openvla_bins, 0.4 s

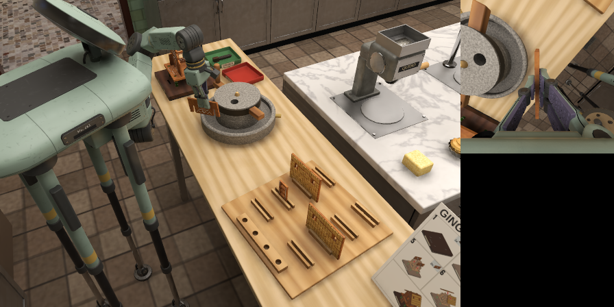R -91 -183 1390, 16 76 63, -49 62 -62, 6. Base. Camera 1045, -5 -72 -69

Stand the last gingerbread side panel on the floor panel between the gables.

100 74 172 125 105 102 0 128 128 128
